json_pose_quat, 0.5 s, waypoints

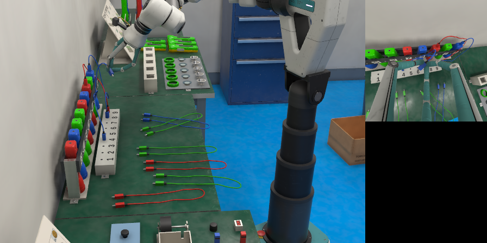R 558 -395 280, 42 -48 -77, -84 -53 -12, 6, tips 0 -13 199, 3 5 197, -7 6 197. Base. Camera 1041 1111 863, -41 -79 -45, -89 46 0
{"arm": {"position": [0.558, -0.395, 0.280], "rotation": [0.109, 0.815, -0.472, 0.318], "gripper": 0.006, "thumb": [0.000, -0.013, 0.199], "index": [0.003, 0.005, 0.197], "middle": [-0.007, 0.006, 0.197]}, "base": [0.000, 0.000, 0.000]}

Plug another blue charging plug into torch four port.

{"arm": {"position": [0.621, -0.447, 0.244], "rotation": [0.276, 0.791, -0.252, 0.485], "gripper": 0.013, "thumb": [0.000, 0.008, 0.191], "index": [-0.016, -0.010, 0.186], "middle": [0.012, -0.007, 0.187]}}
